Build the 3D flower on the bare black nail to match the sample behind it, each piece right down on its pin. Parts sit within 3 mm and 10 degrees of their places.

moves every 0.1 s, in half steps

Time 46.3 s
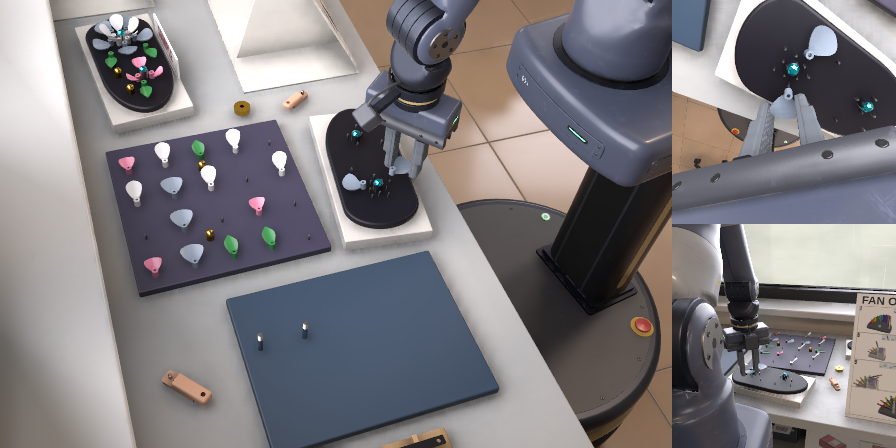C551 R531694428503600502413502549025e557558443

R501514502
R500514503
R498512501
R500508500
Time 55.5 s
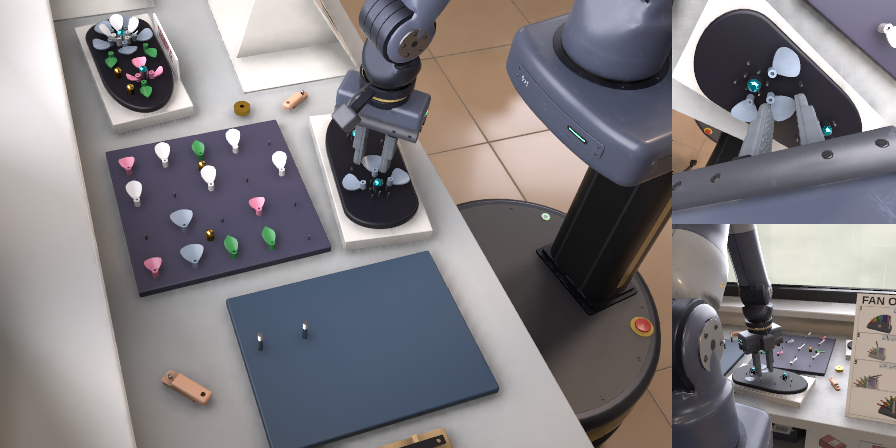C551 R521697433498600502406497535026e551561445

R501504502
hold
hold
hold
R501502502
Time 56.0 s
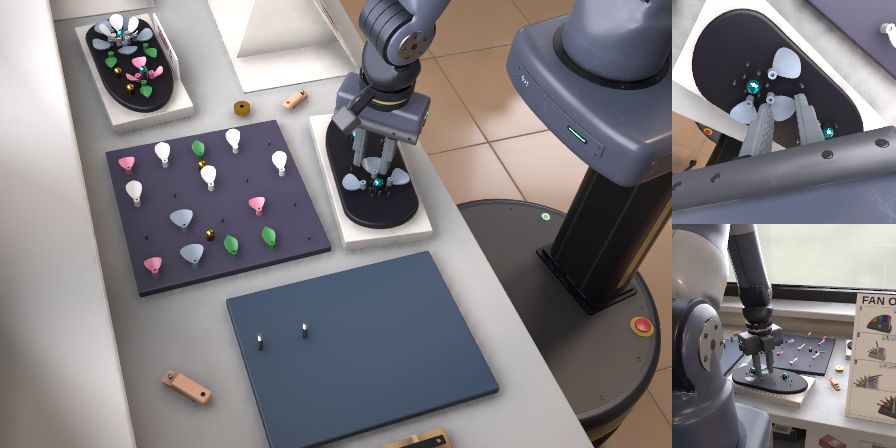C551 R521698433498600502406497534026e550562445

R501504502
R501504502
R501504502
hold
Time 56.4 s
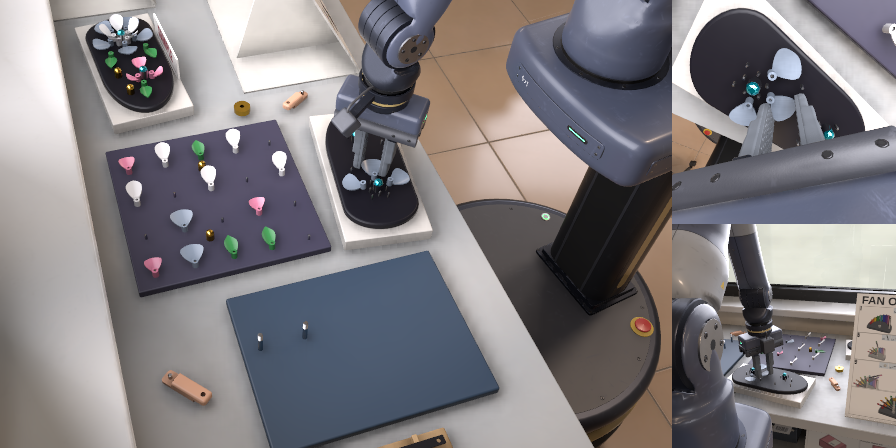C551 R521699433498600502406497535025e550562445

R501500502500500500510
R501500502500500500506
hold
hold
R498498501
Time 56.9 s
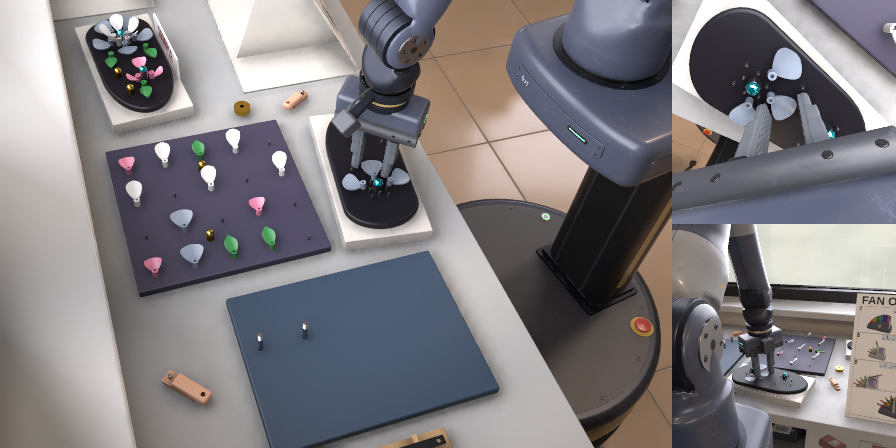C551 R521699433498600502406497535031e549562445

R498494501
R500490500
R501480502
R500474500
